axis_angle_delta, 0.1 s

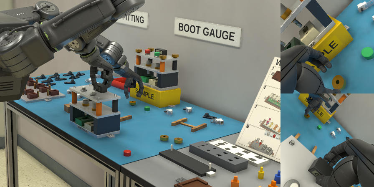R 409 -39 145, -3 -2 -100, 100 9 -3, 19, tips 14 24 104, 20 56 105, 6 55 105, -8 35 48, -18 34 44. L 653 128 43, 0 0 -100, -100 -3 0, 42, tips 12 -12 104, 20 -66 105, 5 -67 106, -9 -33 55, -18 -33 50. Base. Camera -338 -1383 549, 54 80 -27, 83 -55 4

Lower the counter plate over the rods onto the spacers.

right position: 0.0 0.1 0.0; rotation: 0.11 0.98 -0.18 0.1; gripper: 0.4; thumb: 0.2 2.8 -1.3; index: -0.2 -1.5 -0.5; middle: -0.1 -1.4 -0.6; ring: 0.0 0.0 0.0; little: 0.0 0.0 0.0
left position: 0.0 0.1 -0.3; rotation: -0.66 -0.24 -0.71 0.4; gripper: 4.2; thumb: 0.0 0.0 0.0; index: 0.0 0.0 0.0; ring: 0.0 0.0 -0.1; little: 0.1 0.0 -0.1
base: 0.0 0.0 0.0
